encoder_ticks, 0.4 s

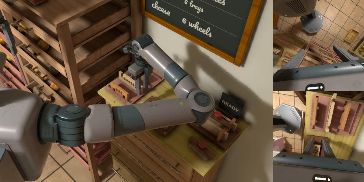R joints 66 70 -60 119 -93 101 -6, 489 -412 108, -1 0 -100, 80 -61 -1, 36. L joints -30 147 76 125 143 -82 81, 343 118 407, 0 0 -100, 0 100 0, 128. Torso joints 777. Base. Camera -457 -509 1128, 67 9 -74, 13 -99 0
2803,2841,1364,3404,987,3193,1985,36,1707,3716,2909,3465,3670,1110,2967,128,777,0,0,2048

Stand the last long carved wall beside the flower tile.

2853,2684,1321,3269,937,3215,1996,36,1708,3717,2910,3464,3671,1109,2967,128,777,0,0,2048
